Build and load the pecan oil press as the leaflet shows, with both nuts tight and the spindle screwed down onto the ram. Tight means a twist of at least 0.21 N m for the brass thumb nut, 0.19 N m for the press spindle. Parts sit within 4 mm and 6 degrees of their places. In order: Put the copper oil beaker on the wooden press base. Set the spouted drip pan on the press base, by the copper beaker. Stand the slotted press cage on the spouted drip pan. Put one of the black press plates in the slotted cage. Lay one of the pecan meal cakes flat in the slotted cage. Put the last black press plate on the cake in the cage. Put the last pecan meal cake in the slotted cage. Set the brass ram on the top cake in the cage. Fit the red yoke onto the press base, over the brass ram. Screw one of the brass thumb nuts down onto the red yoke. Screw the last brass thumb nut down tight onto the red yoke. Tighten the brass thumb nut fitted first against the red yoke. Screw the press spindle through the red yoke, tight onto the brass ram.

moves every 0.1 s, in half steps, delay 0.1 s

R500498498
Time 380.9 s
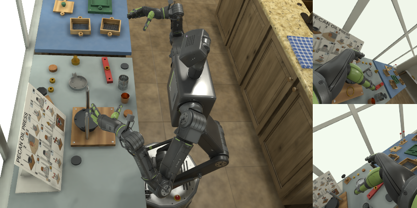C552 R512776598435543437427487567096t515488623i521606624m504606625r487607622l472604602e578828639 L485791464491521597599498510096t515512623i521394624m504394625r487393622l472396602e552846403

R500492498 L500494498
R500478500e500480500 L500480498e500480500
R502464500e502466498 L500462498e502464500
R502454498e500456500 L500452500e500454500
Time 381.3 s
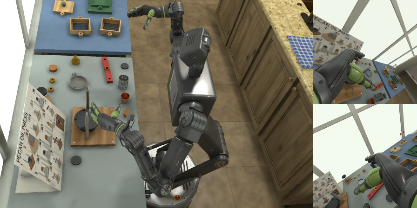C552 R512771598435543437427487567096t515488623i521606624m504606625r487607622l472604602e578823639 L485786464491521597599498510096t515512623i521394624m504394625r487393622l472396602e551841402

R500454498e498456500 L500456500e500456500
R500460498e502462498 L502462498e504462501
R500476498e504478497 L502476498e505476503
hold
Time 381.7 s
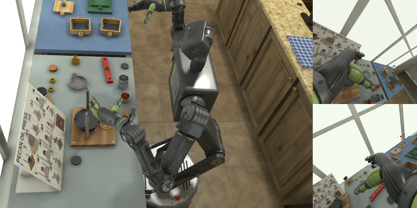C552 R512763598435543437427487567096t515488623i521606624m504606625r487607622l472604602e578815639 L485778463491522597599498510096t515512623i521394624m504394625r487393622l472396602e552833403

R502498500
hold
hold
hold
B502503502
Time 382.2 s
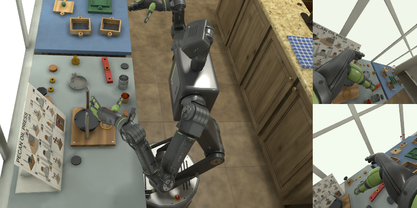C552 R512763598435543437427487567096t515488623i521606624m504606625r487607622l472604602e578815639 L485778464491521597599498510096t515512623i521394624m504394625r487393622l472396602e552833403

B510511507
B519521512
B524525515
B520521512
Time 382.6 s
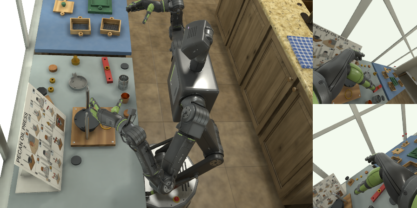C552 R506763591436542435425487565096t515488623i521606624m504606625r487607622l472604602e568815631 L483778456488522597599499512096t515512623i521394624m504394625r487393622l472396602e549833394

B510511506
hold
hold
hold
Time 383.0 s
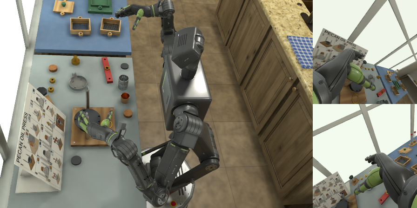C552 R500763582438543435424487564096t515488623i521606624m504606625r487607622l472604602e564816627 L478778447487521597599498514096t515512623i521394624m504394625r487393622l472396602e548833390

hold
hold
hold
hold
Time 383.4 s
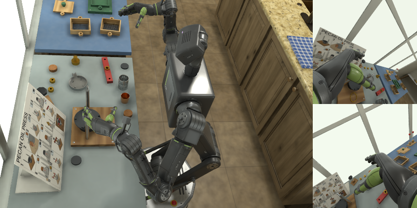C552 R500763584438543434424487564096t515488623i521606624m504606625r487607622l472604602e564815628 L479778449487521597599498514096t515512623i521394624m504394625r487393622l472396602e548833391

hold
hold
Rm500499500
Ri498500500m500485500r500492501l500499501
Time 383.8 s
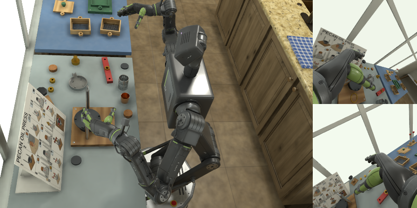C552 R500763584438543434424487564096t515488623i521606624m504606625r487607622l472604602e564815628 L479778449487521597599498514096t515512623i521394624m504394625r487393622l472396602e548833390

Ri496500500m500453485r500462496l502480507
Ri495500500m501446465r502438471l505448498
Rm502460454r502448450l507438471
Ri498500500m502484466r503476452l505461452
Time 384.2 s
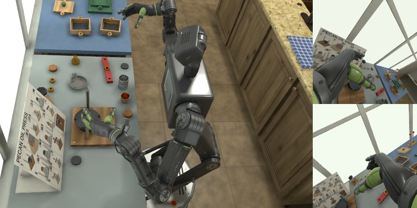C552 R500763584438543434424487564076t515488623i517605624m505553600r488552604l475563606e564815628 L479778448487521597599498514096t515512623i521394624m504394625r487393622l472396602e548833390

Rl502488464
Rm501499495l500501484
Rr500500498
Rl500501497
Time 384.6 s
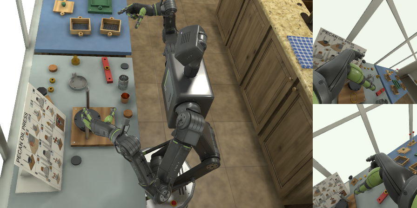C552 R500763584438543434424487564072t515488623i515606624m507544575r490540567l479539561e564815628 L479778449487521597599498514096t515512623i521394624m504394625r487393622l472396602e548833390

R499498494500498500500
R498500486500492500500
R496502476500488498500
R495502470500484498500
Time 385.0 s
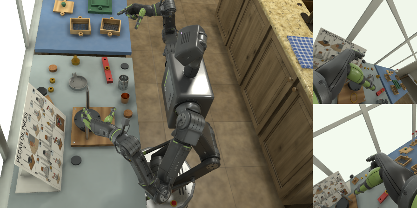C552 R500764581441543431421488560072t515488623i515606624m507544575r490540566l478539560e564815628 L479778449487521597599498514096t515512623i521394624m504394625r487393622l472396602e548833390

R496502460500478498500
R496504452497474496500
R497506446495470495500
R499504441493468495500
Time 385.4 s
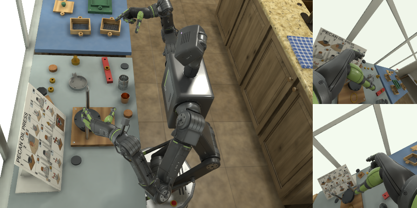C552 R499765571457543421411491544072t515488623i515606624m507544575r490540566l478539560e563814629 L479778448487521597599498514096t515512623i521394624m504394625r487393622l472396602e548833390

R502504437491464493500
R507504432489460494500
R509502432485460492500
R511498431480460491500
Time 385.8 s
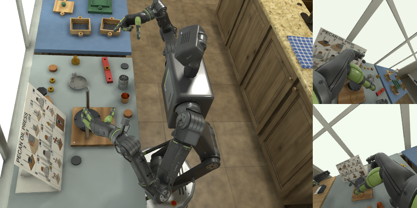C552 R501766556484537408401498517072t515488623i515606624m507544575r490540566l478539560e561812629 L479778448487521597599498514096t515512623i521394624m504394625r487393622l472396602e548833390

R514496433478460489500
R516494437476460490500e495486505
R515490443472462488500
R512490447469466487500
